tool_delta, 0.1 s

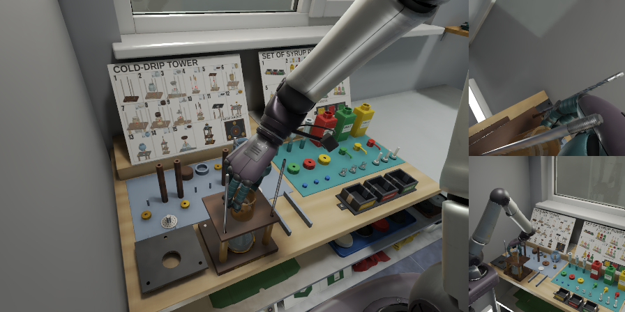R 44 406 367, -13 99 6, -64 -3 -77, 49, tips 15 14 124, 24 78 125, 6 77 126, -10 43 56, -22 41 51. Base. Camera 1383, 4 63 78, 100 -6 0

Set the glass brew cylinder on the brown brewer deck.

R500500500500500500506t500496500i500504500m500504500r500500500l501500500 B500500500
